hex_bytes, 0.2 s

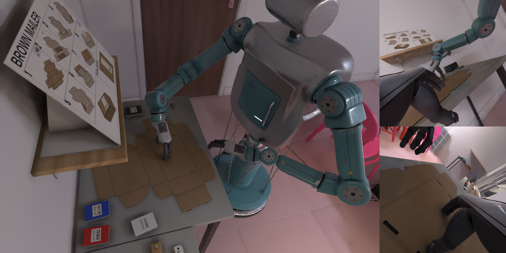R -51 805 598, -12 99 -7, 43 -1 -91, 79, tips 12 1 124, 20 95 126, 4 94 125. L 194 792 602, -49 78 39, 83 55 -4, 65, tips 15 -7 125, 21 -87 126, 4 -86 125. Base. Camera 822, 6 73 68, 100 -9 0

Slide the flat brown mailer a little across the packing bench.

8F37FF80380080080024580080080080080080080080080080C8027FF800800800525800800800800800800800800800800800800
